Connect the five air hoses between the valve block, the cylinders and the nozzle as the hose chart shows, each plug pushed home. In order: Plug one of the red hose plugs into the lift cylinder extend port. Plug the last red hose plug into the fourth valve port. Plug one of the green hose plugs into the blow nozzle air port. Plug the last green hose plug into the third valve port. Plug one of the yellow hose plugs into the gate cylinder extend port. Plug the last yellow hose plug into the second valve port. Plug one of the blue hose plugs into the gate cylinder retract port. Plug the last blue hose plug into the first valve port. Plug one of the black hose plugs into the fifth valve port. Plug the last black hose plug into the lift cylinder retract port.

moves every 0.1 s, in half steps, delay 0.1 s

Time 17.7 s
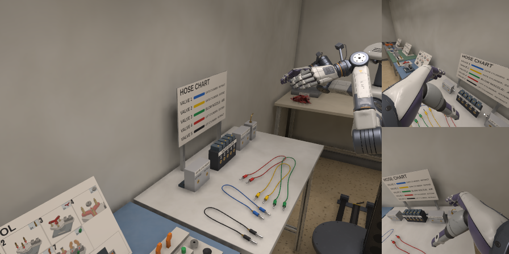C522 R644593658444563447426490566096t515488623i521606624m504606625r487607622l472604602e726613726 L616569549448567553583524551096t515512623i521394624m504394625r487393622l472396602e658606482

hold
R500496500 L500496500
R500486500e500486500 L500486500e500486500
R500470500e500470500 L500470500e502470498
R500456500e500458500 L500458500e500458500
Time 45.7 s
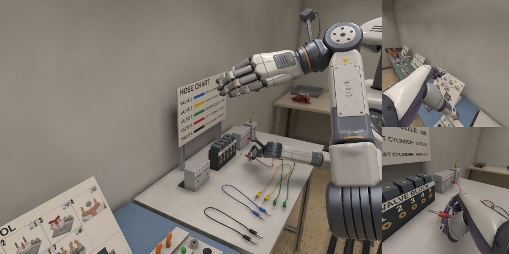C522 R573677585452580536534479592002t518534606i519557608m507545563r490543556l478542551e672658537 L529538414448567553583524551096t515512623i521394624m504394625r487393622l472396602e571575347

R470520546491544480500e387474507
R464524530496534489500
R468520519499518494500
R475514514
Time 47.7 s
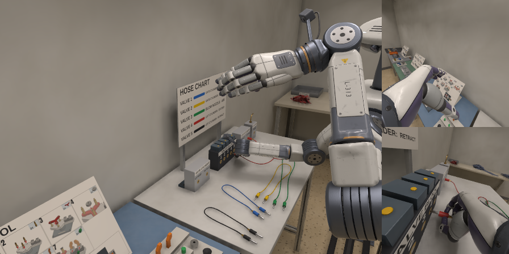C522 R561683598478587544561477576002t518534606i518558608m507545563r490543557l478542552e638648540 L529538414448567553583524551096t515512623i521394624m504394625r487393622l472396602e571575347

hold
R500500502t500505498i501494497m500500501r500499500
R497500504t501509496i502491495
R493500505t501510495i502489494
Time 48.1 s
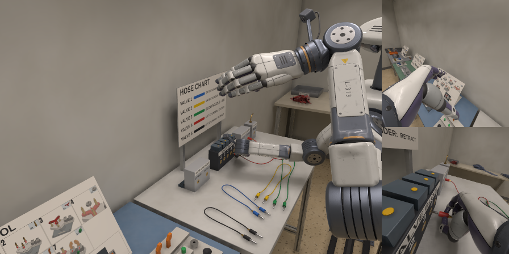C522 R561683598478587544561477576002t518534606i518558608m507545564r490543557l478542552e637647540 L529538414448567553583524551096t515512623i521394624m504394625r487393622l472396602e571575347

R489500504t501511495m500500499r500501499
R487500506t502511495
R484498509t503513494i503487493l501500499
R480500511t503515492i503485491
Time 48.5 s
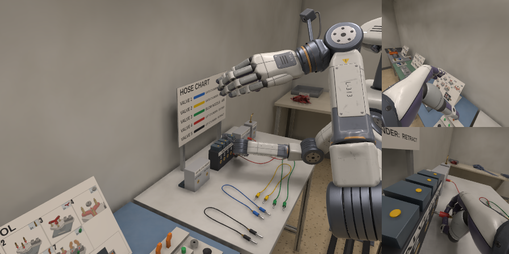C522 R560683599478587544561477576001t516534606i518557608m507545563r490543556l478542552e636646541 L529538414448567553583524551096t515512623i521394624m504394625r487393622l472396602e571575347

R476500512t504517490i504483489
R476500512t504520489i504482488
R471498515t505521488i504480487
R468498519t505522487i505479486
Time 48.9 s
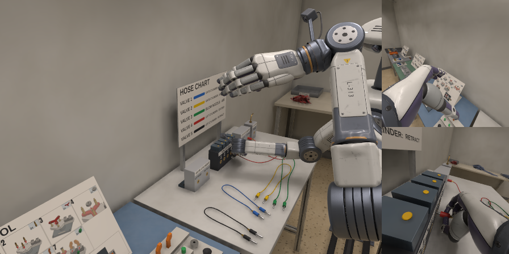C522 R557683601479587544561477576001t515535605i519557607m507545563r490543556l479542551e632644541 L530538413448567553583524551096t515512623i521394624m504394625r487393622l472396602e571575347

R468502519
hold
R482500509
R482500509
